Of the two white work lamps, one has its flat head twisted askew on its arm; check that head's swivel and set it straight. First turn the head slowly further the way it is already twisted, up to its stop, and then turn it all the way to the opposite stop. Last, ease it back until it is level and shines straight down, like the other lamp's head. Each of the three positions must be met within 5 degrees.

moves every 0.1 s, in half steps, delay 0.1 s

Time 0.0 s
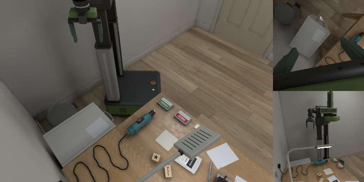C550 R438632444496600495600505505110e451565470

hold
R502500493498498501500
R505498483494494502500
R508496460489486506500
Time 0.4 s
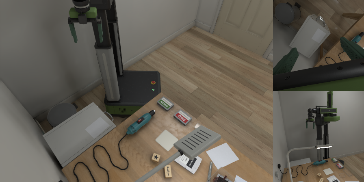C550 R438632443495600495600505505110e451565470

R511494434482476510500
R517488401474462519500
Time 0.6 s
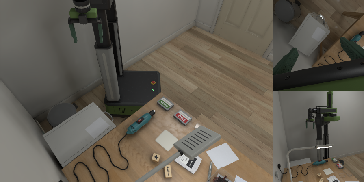C550 R438632442495600493600506507110e452565469

R525480372468450524500
R533472354464442532500
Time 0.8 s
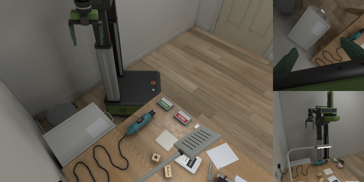C550 R440632434492599486598511516110e454565467

R538464348466438538500
R545458350470436542500
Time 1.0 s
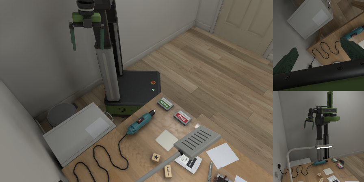C550 R441630426488597478595518527110e459565463

R552456355475436546500
R559454364481436549500
